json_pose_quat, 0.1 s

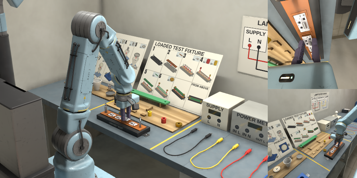R 379 58 49, 0 1 -100, -100 1 0, 22. Camera -598 -945 736, 67 65 -37, 69 -72 -1
{"arm": {"position": [0.379, 0.058, 0.049], "rotation": [0.002, -0.704, 0.711, 0.002], "gripper": 0.022}}

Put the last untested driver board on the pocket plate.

{"arm": {"position": [0.379, 0.058, 0.046], "gripper": 0.012}}
